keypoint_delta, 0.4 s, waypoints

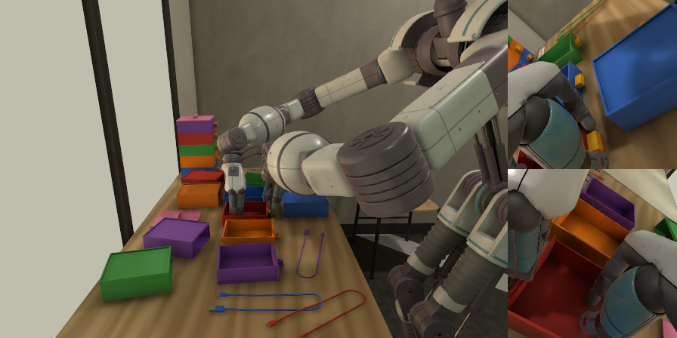R -62 485 1028, 2 100 0, -3 0 -100, 2, tips 22 41 153, 24 74 155, 9 54 93. L 48 470 1025, -12 99 3, 8 4 -100, 19, tips 22 -30 153, 23 -85 154, 9 -55 82. Base. Camera 509, -1 31 95, 100 3 0

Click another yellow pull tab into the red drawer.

R500504500500500506500500497t499500500i499504500m500500500 L500498500499500496499500505t499500500i500500500m500500507 B499500500
